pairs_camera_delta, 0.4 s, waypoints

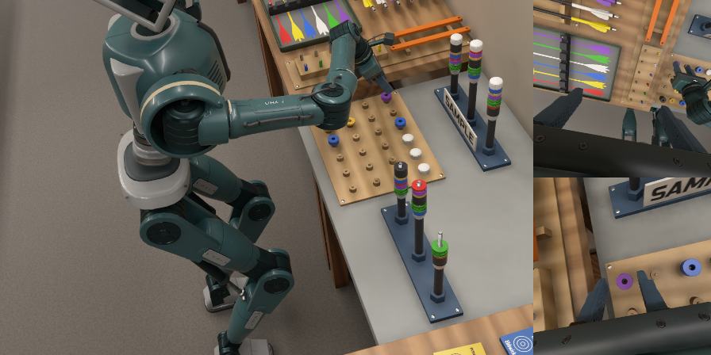R 314 -251 1836, 59 47 66, 20 70 -68, 44. L 163 -622 1772, 16 68 72, 20 69 -70, 110. Base. Camera 2049, -16 -68 -72

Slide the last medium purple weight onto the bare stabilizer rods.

R: position x=+6 y=+27 z=+28 | L: position x=+0 y=+0 z=+0
